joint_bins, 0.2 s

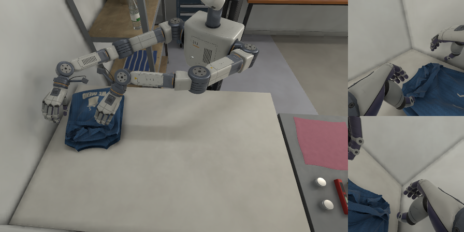R joints 87 27 -53 24 96 -48 -56, 853 -344 960, 48 9 -88, 74 50 45, 51, tips 15 14 125, 21 80 126, 4 80 125, -12 80 122, -28 82 110. L joints 97 -14 -89 44 54 -63 89, 726 -191 952, 24 -34 -91, -95 -27 -16, 51, tips 15 -14 125, 21 -80 126, 4 -80 125, -13 -81 122, -28 -84 110. Torso joints 542. Base. Camera 891 364 1641, -43 -33 -84, -58 81 -2

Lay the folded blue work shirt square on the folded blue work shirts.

122 136 128 143 128 129 136 171 128 128 128 128 128 128 128 128 128 128 128 128 128 128 128 126 127 127 130 125 131 130 171 128 128 128 128 128 128 128 128 128 128 128 128 128 128 128 128 128 128 128
